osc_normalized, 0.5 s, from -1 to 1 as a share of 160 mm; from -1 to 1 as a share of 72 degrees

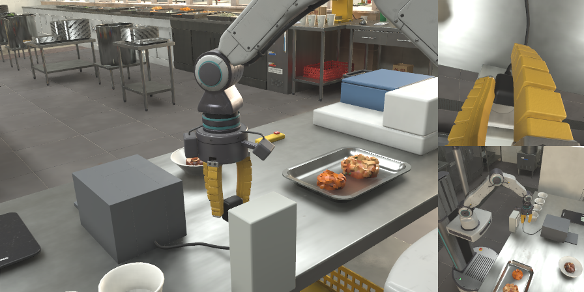R 457 220 132, 0 0 -100, 51 -86 0, 40. Camera -113 642 513, 76 -55 -35, -60 -80 -5

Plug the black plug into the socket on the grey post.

[-0.040, 0.000, -0.093, 0.000, 0.000, 0.000, 0.38]
